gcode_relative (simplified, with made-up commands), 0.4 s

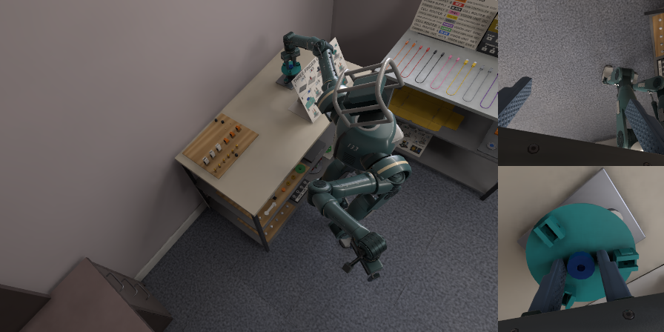R 28 -803 108, 0 0 -100, -99 -10 0, 37. L 314 475 379, 0 0 -100, 0 -100 0, 110. Base. Camera 610 650 1548, -5 -52 -85, -93 34 -15

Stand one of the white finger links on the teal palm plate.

T1 G91 G1 X0.0 Y0.5 Z26.7 A0.0 B0.0 C0.5 S37.1
